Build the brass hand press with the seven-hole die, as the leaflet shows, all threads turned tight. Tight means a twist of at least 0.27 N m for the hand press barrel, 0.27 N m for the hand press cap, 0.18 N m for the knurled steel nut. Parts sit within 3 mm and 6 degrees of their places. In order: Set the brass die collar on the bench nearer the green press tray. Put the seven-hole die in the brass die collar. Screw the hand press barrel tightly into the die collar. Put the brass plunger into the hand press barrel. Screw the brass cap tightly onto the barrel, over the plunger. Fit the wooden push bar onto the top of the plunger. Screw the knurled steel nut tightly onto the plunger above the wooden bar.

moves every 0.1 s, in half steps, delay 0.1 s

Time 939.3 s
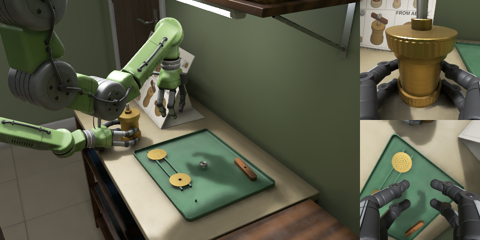C529 R499636507499600500547500588032t519477646i518524646m482524646r482476646e455594447 L453665534576520561563499422058t518536646i518463647m482457646r482542646e342611480

R610538423500544497500t500502500i500498500m500499500r500501500
R610540423498544499500t500505499i500492498m500493498r500507498
R610538423498544499500t500499501i500503501m500503501r500497501
R610536423500544497500m500502501r500498501
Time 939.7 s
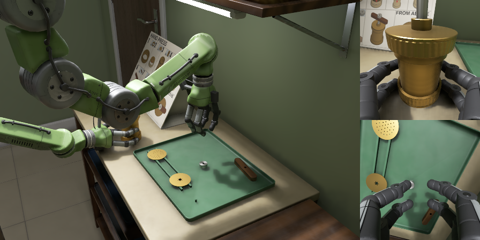C529 R523644491499600500573501569022t518480646i518518645m482519645r482481645e465595444 L453665534576520561563499422058t518536646i518463647m482457646r482542646e342611480

R607536423500544497500
R597536431500540497500
R582534442500534497500
R556532461501524498500
